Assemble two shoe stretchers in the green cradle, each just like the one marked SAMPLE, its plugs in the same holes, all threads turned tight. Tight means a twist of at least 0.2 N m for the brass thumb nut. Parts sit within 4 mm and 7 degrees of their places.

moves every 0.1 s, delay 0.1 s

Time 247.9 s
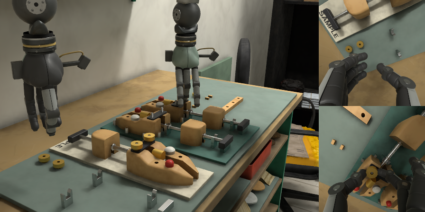C520 R518583506500600500500500400020t500481645i523582643m500518646r477582644e578482535 L443570417501600500548499412019t500519645i523482647m500482647r477482647e483475358

R502500500500546500500e498499499
R501499500500539500500m500484494r500498501
R502499500500522500500
R502499500500508500500
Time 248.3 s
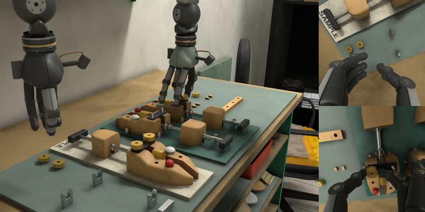C520 R518583505500600500436500423020t500480645i523578645m500518646r477581644e578482535 L443570417501600500548499412019t500519645i523482647m500482647r477482647e483474359

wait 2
Rt500508498m500488496r500499500
Rt500503499m500496499r500499500
Rt500499500m500501500r500501500
Rr500501500
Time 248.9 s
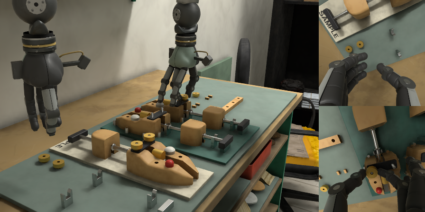C520 R518583506500600500431501427023t500479645i523578645m500520647r477580645e578483535 L443570417501600500548499412019t500519645i523482647m500482647r477482647e483474359

R501499500t500499500m500501500
Rt500499500
Rt500497500m500503500
hold
Rm500502500
Ri500511494r500510494
Ri500516491r500516490
